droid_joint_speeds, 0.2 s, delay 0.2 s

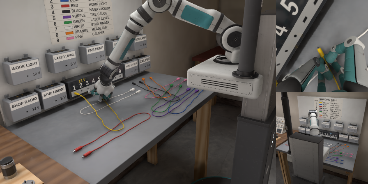R joints -31 55 90 -76 32 -60, 697 240 19, 58 -24 -78, -71 30 -63, 21, tips 0 28 100, 26 -8 108, 9 10 146, -10 9 143, -26 -9 108. Torso joints 752. Base. Camera -285 1068 526, 60 -71 -36, -77 -63 -5

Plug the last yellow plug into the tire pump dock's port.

[0.00, -0.04, 0.01, 0.04, 0.01, -0.05, 0.88, 0.000, 0.000, 0.000, 0.000, 0.000, 0.000, 0.000, 0.000, 0.000, 0.000, 0.000, 0.000, 0.000, 0.000, 0.000, 0.001, 0.000, 0.000, 0.00]
